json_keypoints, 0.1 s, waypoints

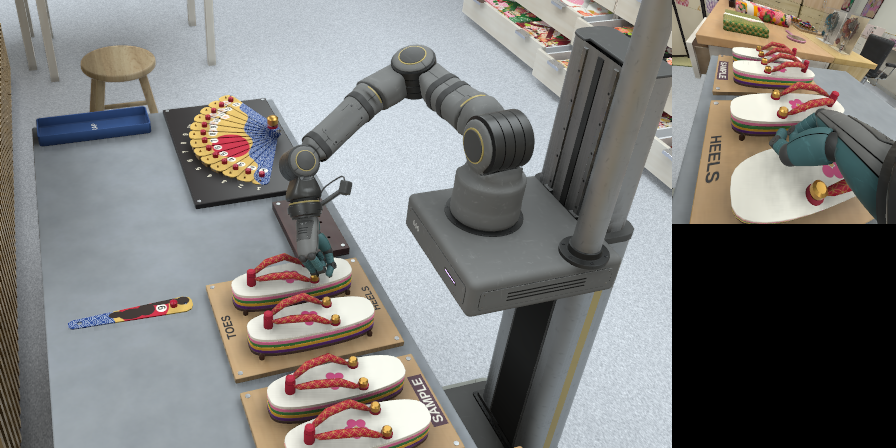R 365 -8 46, -41 24 -88, 62 78 -8, 0, tips 29 54 85, 17 35 54, 5 33 53. Base. Camera 733 1031 984, -27 -75 -60, -95 31 5
{"arm": {"points": [414.4, -36.5, 151.7, 358.9, -15.7, 46.9, 371.2, 0.0, 45.4], "thumb": [29.3, 54.3, 85.2], "index": [16.8, 35.2, 53.7], "middle": [4.6, 33.3, 53.0]}, "base": [0.0, 0.0, 0.000]}

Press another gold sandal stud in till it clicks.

{"arm": {"points": [414.3, -36.2, 147.7, 357.1, -16.5, 43.6, 369.2, -0.8, 41.8], "thumb": [28.4, 54.9, 85.2], "middle": [5.3, 34.3, 54.8]}, "base": [0.7, 0.0, 0.000]}
